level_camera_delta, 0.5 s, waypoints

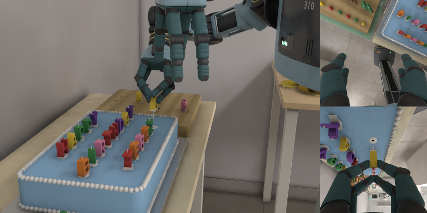R -16 288 958, -12 81 -58, 98 0 -21, 7, tips 19 -12 129, 19 11 131, -19 5 127, -19 -5 127. L 30 129 609, 0 100 0, -20 0 98, 112, tips 19 66 131, 19 -66 131, -19 -66 131, -19 66 131. Base. Camera 1314, 0 31 95, 100 -1 0

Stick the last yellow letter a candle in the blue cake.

R500503501500500500493t500523488i500463473m500473481r500528480 L500500500 B500500500
